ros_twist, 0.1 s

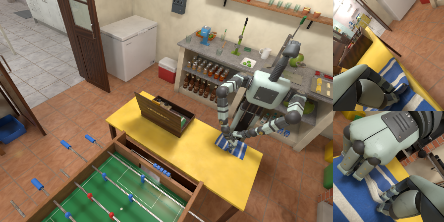R 443 -88 37, -1 0 -100, 7 100 0, 0, tips 14 30 105, 20 42 105, 4 43 106, -10 38 102. L 347 -80 36, 0 0 -100, 9 100 0, 0, tips 10 -30 105, 14 -42 105, 4 -42 105, -11 -39 102. Base. Camera 1493 -278 1281, -65 -26 -71, -44 89 8

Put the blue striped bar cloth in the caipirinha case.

right_twist: {linear: {x: 0.006, y: -0.008, z: 0.177}, angular: {x: 0.00, y: 0.00, z: 0.00}}
right_gripper: {position: 0.000}
right_thumb: {thumb_x: 0.000, thumb_y: 0.000, thumb_z: 0.000}
right_index: {index_x: 0.000, index_y: 0.000, index_z: 0.000}
right_middle: {middle_x: 0.000, middle_y: 0.000, middle_z: 0.000}
right_ring: {ring_x: 0.000, ring_y: 0.000, ring_z: 0.000}
left_twist: {linear: {x: 0.016, y: 0.003, z: 0.185}, angular: {x: 0.08, y: 0.06, z: -0.01}}
left_gripper: {position: 0.000}
left_thumb: {thumb_x: 0.000, thumb_y: 0.000, thumb_z: 0.000}
left_index: {index_x: 0.000, index_y: 0.000, index_z: 0.000}
left_middle: {middle_x: 0.000, middle_y: 0.000, middle_z: 0.000}
left_ring: {ring_x: 0.000, ring_y: 0.000, ring_z: 0.000}
cmd_vel: {linear: {x: 0.000, y: 0.000}, angular: {z: 0.00}}
